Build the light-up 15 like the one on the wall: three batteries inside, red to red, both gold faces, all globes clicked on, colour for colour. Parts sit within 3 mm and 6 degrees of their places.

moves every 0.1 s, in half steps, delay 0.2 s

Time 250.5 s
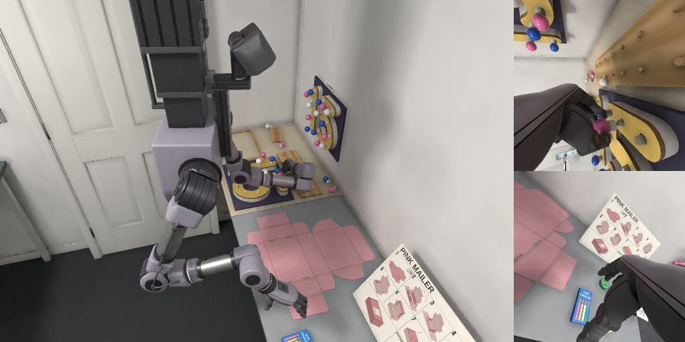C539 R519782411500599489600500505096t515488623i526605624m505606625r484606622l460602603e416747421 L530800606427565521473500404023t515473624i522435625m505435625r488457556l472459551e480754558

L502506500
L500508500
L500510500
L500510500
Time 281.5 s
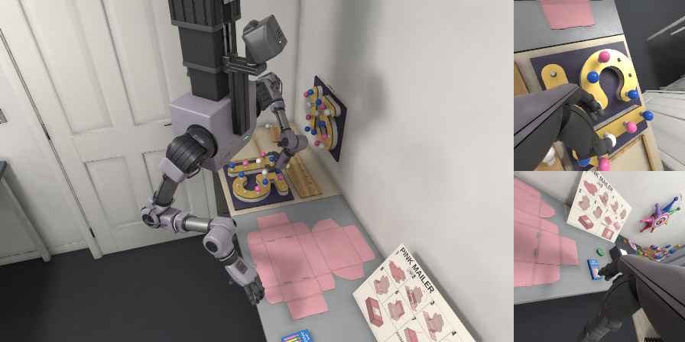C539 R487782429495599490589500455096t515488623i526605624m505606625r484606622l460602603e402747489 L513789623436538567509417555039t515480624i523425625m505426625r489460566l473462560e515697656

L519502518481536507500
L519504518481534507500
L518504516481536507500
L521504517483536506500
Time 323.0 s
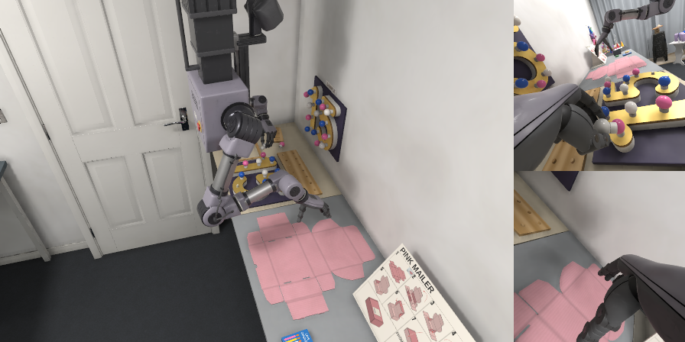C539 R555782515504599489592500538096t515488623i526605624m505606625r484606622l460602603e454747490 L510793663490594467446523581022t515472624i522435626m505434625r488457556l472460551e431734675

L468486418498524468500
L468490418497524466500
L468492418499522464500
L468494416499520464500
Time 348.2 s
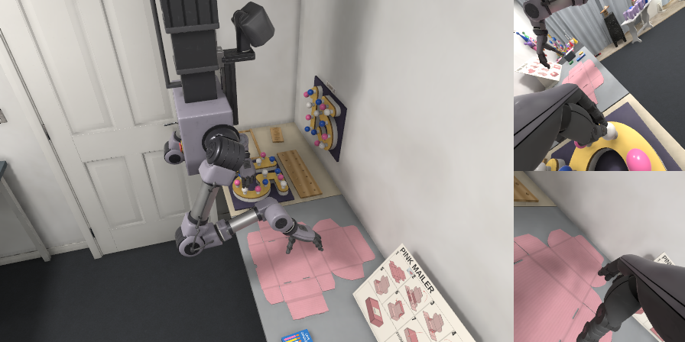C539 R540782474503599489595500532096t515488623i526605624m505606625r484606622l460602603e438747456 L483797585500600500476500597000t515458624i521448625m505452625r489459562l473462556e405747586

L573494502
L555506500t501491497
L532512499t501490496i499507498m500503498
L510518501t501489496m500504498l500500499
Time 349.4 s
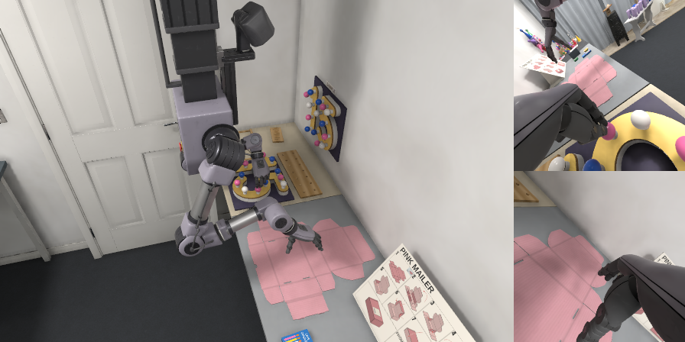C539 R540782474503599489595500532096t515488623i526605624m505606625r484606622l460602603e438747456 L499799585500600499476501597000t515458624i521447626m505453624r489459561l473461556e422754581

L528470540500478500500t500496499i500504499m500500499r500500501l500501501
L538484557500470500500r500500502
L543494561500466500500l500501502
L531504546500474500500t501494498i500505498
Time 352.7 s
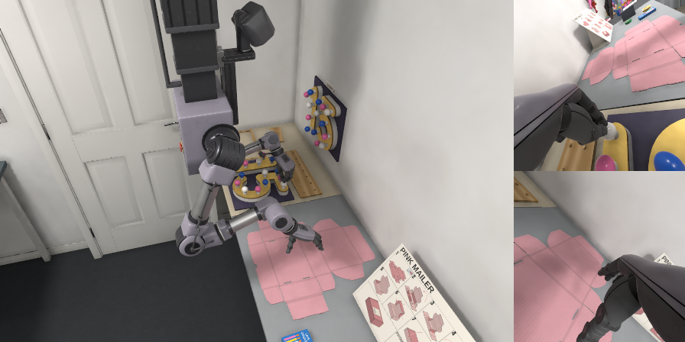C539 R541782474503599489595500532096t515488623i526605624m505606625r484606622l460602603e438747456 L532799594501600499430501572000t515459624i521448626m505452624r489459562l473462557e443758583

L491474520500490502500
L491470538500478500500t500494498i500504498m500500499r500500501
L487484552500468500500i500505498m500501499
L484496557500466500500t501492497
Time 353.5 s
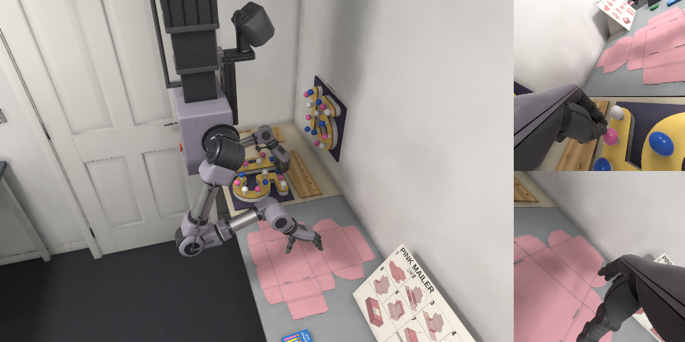C539 R540782474503599489595500532096t515488623i526605624m505606625r484606622l460602603e438747456 L528794606500600500415500553000t515457624i521448626m505451624r489459563l473462557e435757594

L498530502500500500500t500499499i500503499m500499500l500500498
L500532502t500500499r500500499l500500499
L498526500t501494498i500506499m500503500r500500501l500500501
hold
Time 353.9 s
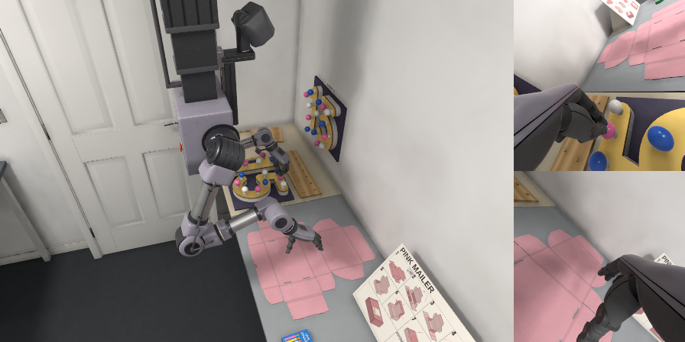C539 R540782474503599489595500532096t515488623i526605624m505606625r484606622l460602603e438747456 L528799607500600500414500551000t515457624i521448626m505451624r488459560l473462554e434756594

L496506499t500492498i499506498r500500502
L496486501500498502500l500500501
L494474517500490500500m500502499
L491472538500478500500t500495499i500504499m500500499r500500501l500500501
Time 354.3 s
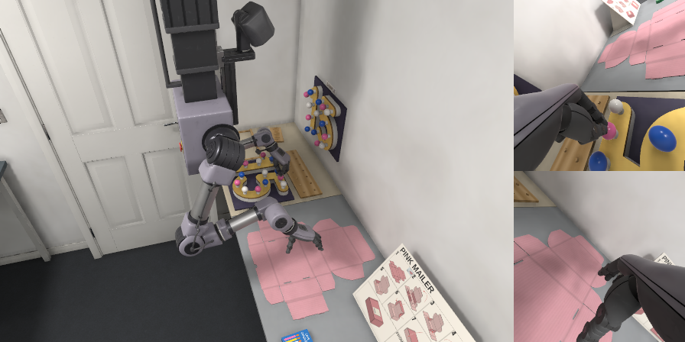C539 R541782474503599489595500532096t515488623i526605624m505606625r484606622l460602603e438747456 L528798607500600500414500551000t515457624i521448626m505452625r489459562l473462556e434757594

L485484555500470500500r500501501l500500501
L486494559500466500500t500495498r500501501
L488504544500474500500r500500501
L493512523500486500500t501494498i500505498
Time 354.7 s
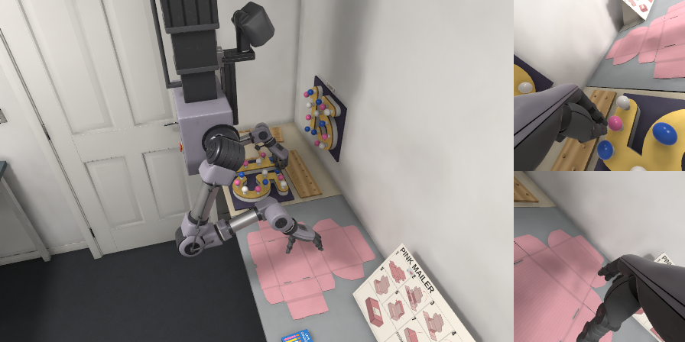C539 R541782474503599489595500532096t515488623i526605624m505606625r484606622l460602603e438747456 L526794615500600500407500537000t515457625i521448626m505451625r489460563l473462557e428754603

L499520506500494500500t501491497i500506498m500503499
L500524502t501492498m500502499r500500497l500500498
L500528500t500497499i500503499m500499500
L500530500t500499499i500503499m500499500r500500498l500500499
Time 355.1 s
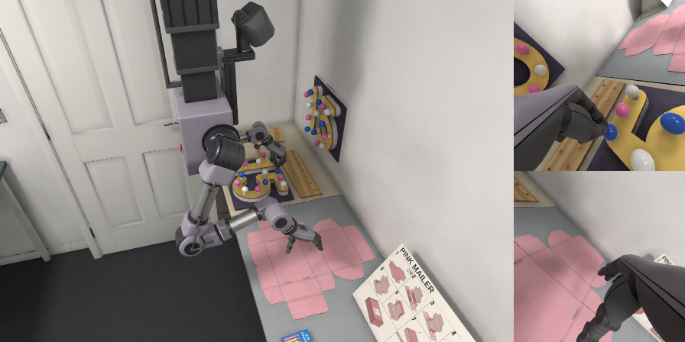C539 R540782474503599489595500532096t515488623i526605624m505606625r484606622l460602603e438747456 L525797619500600500404500527000t515457624i521448626m505451625r489459564l473462557e426753604

L498528498t501493497i499507497m500503499r500500501l500500501
L495524497i499507498
L495506497
L492486497
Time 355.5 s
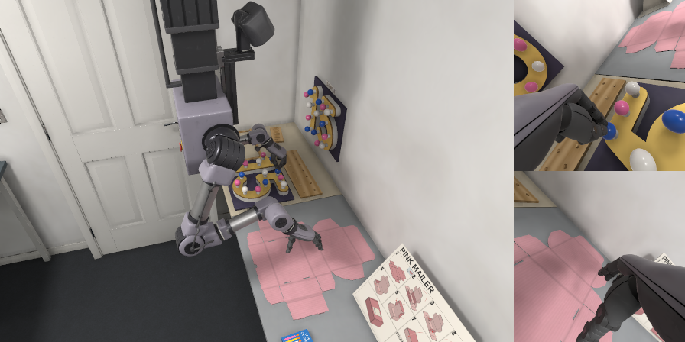C539 R541782474503599489595500532096t515488623i526605624m505606625r484606622l460602603e438747456 L526799620500600500404500527000t515459624i521448626m505452624r489459561l473462556e426753603

L473474494500490500500
L451472493500478498500t500493498i500504498m500500499
L430484488500468498500t501492498i500505498m500501499
L423494487500466500500t501490497
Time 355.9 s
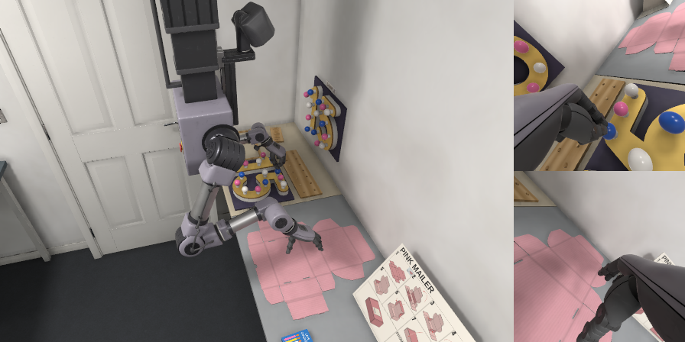C539 R541782474503599489595500532096t515488623i526605624m505606625r484606622l460602603e438747456 L522795619500600500403500522000t515458624i521449626m505452624r489459562l473462557e420752603

L444504490500474500500t501489496i499507497m500503498l500500499
L469512494500486500500r500500499
L492518499t501489496i499508497m500504498
L498524500t501495498i500505498m500501500r500500497l500500498
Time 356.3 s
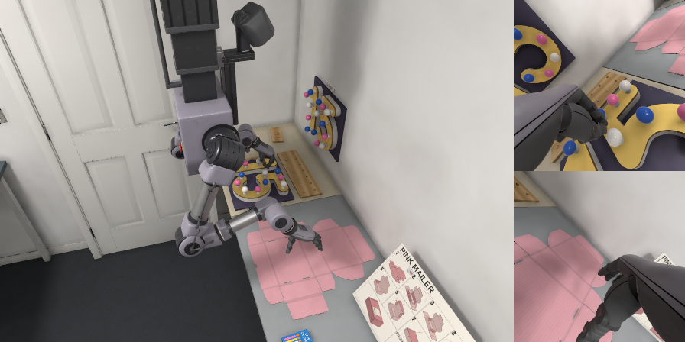C539 R540782473503599489595500532096t515488623i526605624m505606625r484606622l460602603e438747456 L509795617500600500400500502000t515456624i521448626m505451624r489459562l473462556e407747597

L500530500t500497499i500504499m500500501
L500532500t500498499i500503499r500499498
L498528498t500493498i499506498m500503499r500499501
L497528496r500500502l500500501
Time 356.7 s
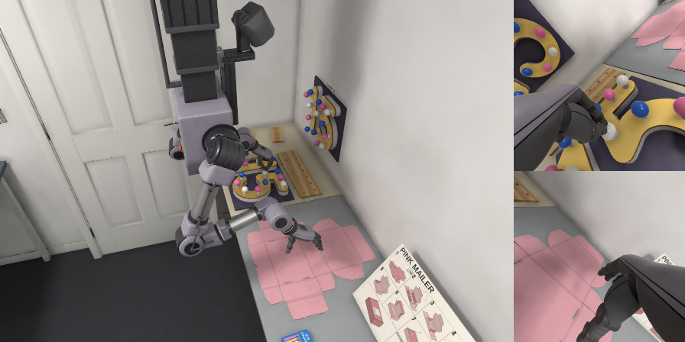C539 R540782474503599489595500532096t515488623i526605624m505606625r484606622l460602603e438747456 L509798617501600500400501502000t515458624i521447626m505451624r489459559l473462554e407748595

L497528496i499507498l500500502
Lt501492498r500501502
hold
Ll500500501
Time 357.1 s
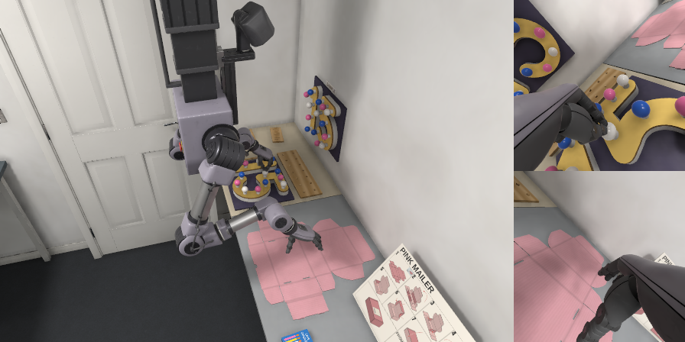C539 R540782474503599489595500532096t515488623i526605624m505606625r484606622l460602603e438747456 L509799617501600500400501502000t515458624i521448626m505452624r489459561l473462555e408748595

L495526497
L495508497
L498488500500498500500
L508474525500492500500
L518470554500486500500t500497499i500502499m500499500r500500501l500500501
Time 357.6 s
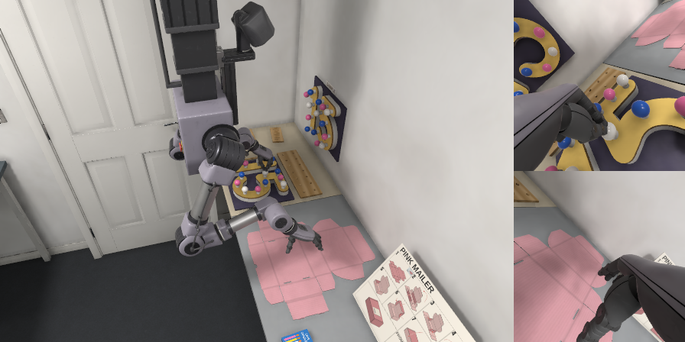C539 R541782474503599489595500532096t515488623i526605624m505606625r484606622l460602603e438747456 L509798617500600500400500502000t515458625i521449626m505452624r489460562l473462556e407748596

L528482581500482500500t500496499r500500502
L533494592500478500500i500503499
L534500596500474500500l500501501
L533500592500474500500i500502499
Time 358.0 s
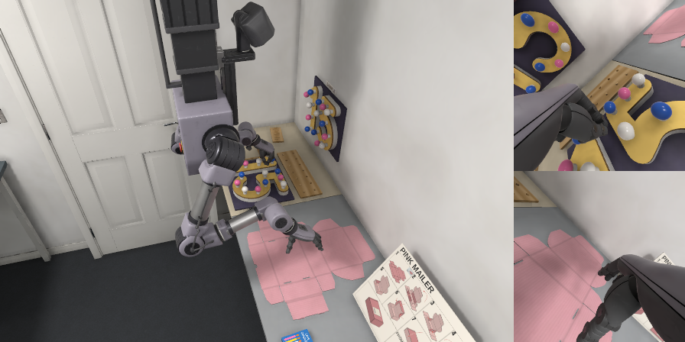C539 R541782474503599489595500532096t515488623i526605624m505606625r484606622l460602603e438747456 L513794629500600500400500491000t515459625i521450626m505451625r489460564l473462557e410745613

L524504567502482500500t501493498i500503499m500501500
L514512538502490500500t501494498i500502499r500500499l500500499
L504520512t500497499i500501499m500499500
L500524502t500498499i500500499m500499500r500500501l500499500
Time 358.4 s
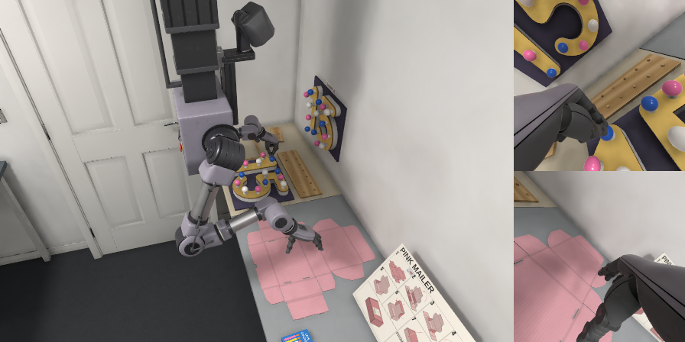C539 R541782474503599489595500532096t515488623i526605624m505606625r484606622l460602603e438747456 L519794645499600500403499476000t515459625i521450626m505451625r489460564l473463558e416743622

L500528500t500498499l500500501
L500532498i500499500
L498528498500500500500t501495498i500500499
L495524497t501489497i500503499m500503500r500500499
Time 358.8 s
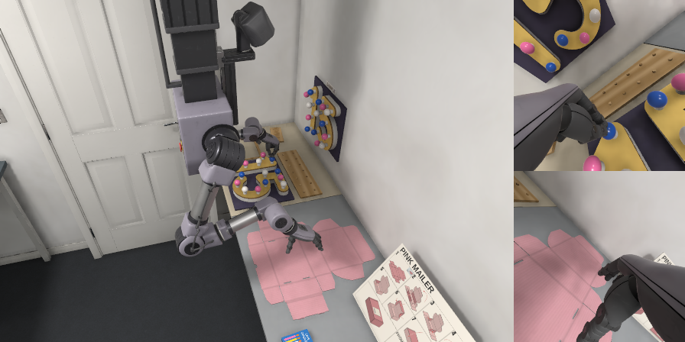C539 R541782474503599489595500532096t515488623i526605624m505606625r484606622l460602603e438747456 L520799647500600500403500476000t514461625i521451625m505452624r489460565l473462558e418745620

L495506497i500503499l500500499
L492484499498498500500r500500498
L477474511500488500500t501495499i500499500m500497501r500500499
L464470529500478500500t501497499i500499500r500500501
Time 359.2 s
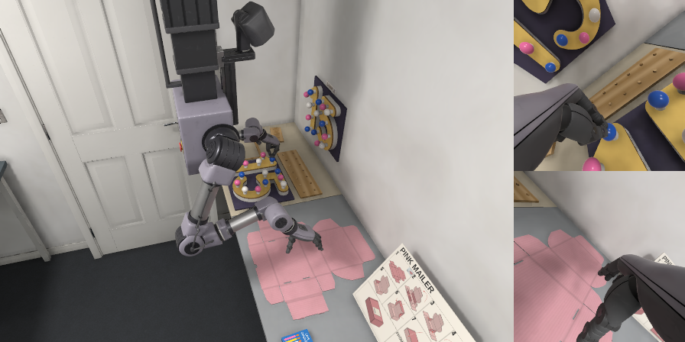C539 R541782474503599489595500532096t515488623i526605624m505606625r484606622l460602603e438747456 L519798646500600500403500475000t514460625i521451625m505453624r489460564l473462558e417744621

L449482541500470500500t501496499i500499500l500500501
L446494544500466500500t501494499i500500499m500500499
L460506532500474500500t501493498i500501499m500501499
L478514519500486500500m500501500
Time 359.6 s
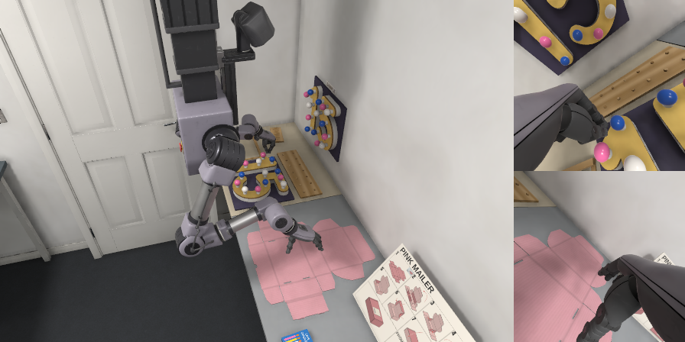C539 R541782474503599489595500532096t515488623i526605624m505606625r484606622l460602603e438747456 L513794652500600500407500463000t514460625i521451625m505450625r489460564l473462558e410737628

L493520507
L498524500t501495499i500500499m500500501
L500528498t501496499i500499500
L500530500t501497499i500498500
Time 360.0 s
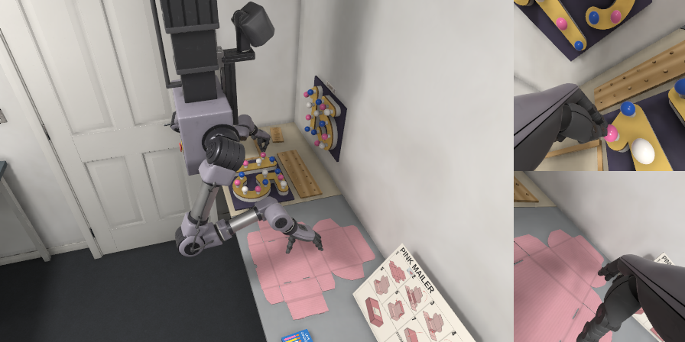C539 R540782474503599489595500532096t515488623i526605624m505606625r484606622l460602603e438747456 L507797656500600500412500452000t514460625i521451625m505451625r489460565l473462558e407734629

L498528498500498500500t501495499i500499500r500500501l500500501
Lt502485495i500506498m500505499r500500499l500500499
L495506497t502488497i500503499m500503500
L493486493t502488496i500503499r500500498
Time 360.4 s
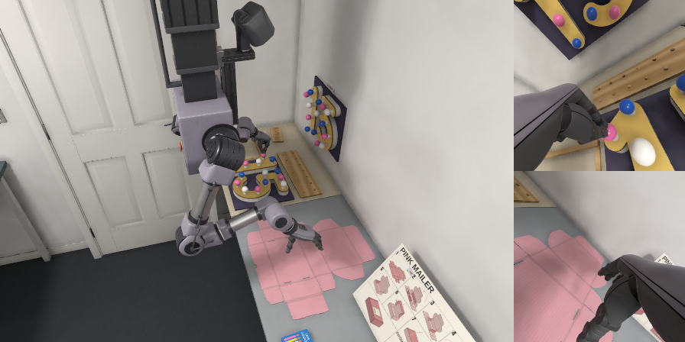C539 R540782474503599489595500532096t515488623i526605624m505606625r484606622l460602603e438747456 L508799657501600501413501452000t514461625i521452625m505452624r489460565l473462559e407736627

L488476475t501496499i500498500m500497500
L482472456i500498500m500497500r500500501l500500501
L475484441r500500502
L473494435t501494499i500500499m500501500
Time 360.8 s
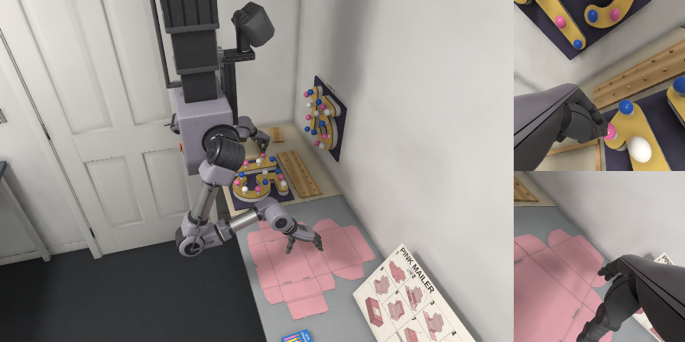C539 R540782474503599489595500532096t515488623i526605624m505606625r484606622l460602603e438747456 L507796655500600500413500451000t514460625i521451625m505452625r489460563l473462557e405734629

L479504448t501494498
L488512471m500501500
L497518492t501497499i500499500m500499500l500500501
L500524498t501496499
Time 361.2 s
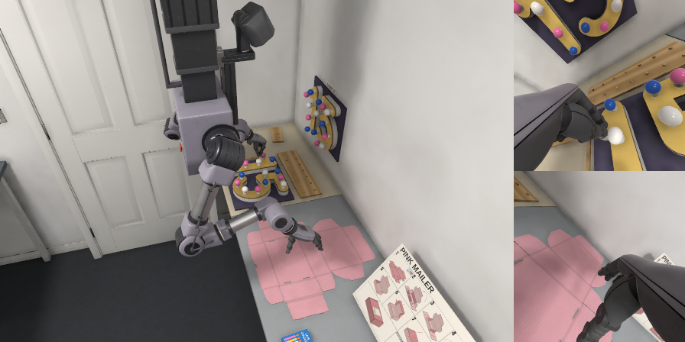C539 R540782473503599489595500532096t515488623i526605624m505606625r484606622l460602603e438747456 L501795642500600500413500451000t514460625i521451625m505450625r489460565l473462558e399737616

L500530500
L500532500m500501500
L498528500t502488497i500503499m500505500
L495524497i500504499r500500499l500500499
